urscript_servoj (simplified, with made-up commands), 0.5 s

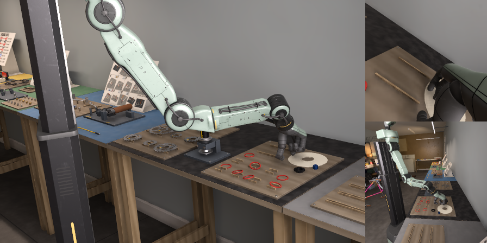R joints 9 24 71 25 -71 -40, 694 5 9, -8 5 -100, 87 48 -5, 33, tips 21 20 133, 21 92 134, 8 52 89, -14 48 80. Torso joints 751. Base. Camera -66 -1510 691, 22 93 -29, 96 -26 -8
servoj([0.1566, 0.4143, 1.2409, 0.4409, -1.2327, -0.6898])
rq_move(181)
set_thumb([0.021, 0.020, 0.133])
set_index([0.021, 0.092, 0.134])
set_middle([0.008, 0.052, 0.089])
set_ring([-0.014, 0.048, 0.080])
set_torso([0.751])
set_base([0.000, 0.000, 0.0000])

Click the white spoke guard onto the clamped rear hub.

servoj([0.1566, 0.4158, 1.2217, 0.4438, -1.2167, -0.6977])
set_index([0.021, 0.093, 0.134])
set_middle([0.008, 0.052, 0.088])
set_base([0.000, 0.000, 0.0001])
